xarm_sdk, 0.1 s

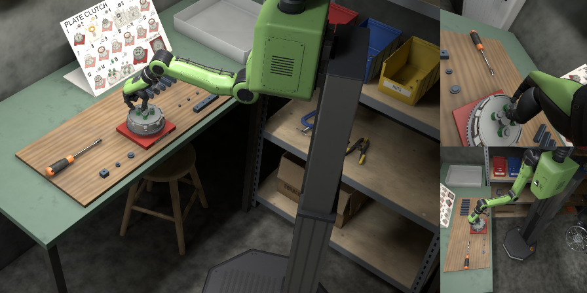R 542 -182 972, -6 -11 -99, 99 8 -6, 9, tips 16 29 124, 16 63 125, 7 45 76, -10 41 68. Base. Camera -66 1321 2317, 15 -71 -69, -97 -24 4
arm.set_servo_cartesian([542.3, -181.8, 972.3, -176.3, 5.9, 95.0])
arm.set_gripper_position(83)
arm.move_thumb(16.3, 29.2, 124.1)
arm.move_index(15.6, 62.5, 125.4)
arm.move_middle(6.7, 44.6, 76.1)
arm.move_ring(-9.8, 40.9, 68.5)
base.move(0.0, 0.0, 0.0)

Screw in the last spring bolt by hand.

arm.set_servo_cartesian([542.7, -181.9, 972.5, -176.4, 5.8, 95.0])
arm.set_gripper_position(104)
arm.move_thumb(7.2, 28.2, 124.1)
arm.move_index(22.6, 63.5, 125.4)
arm.move_middle(6.7, 44.6, 76.2)
arm.move_ring(-9.7, 40.9, 67.7)
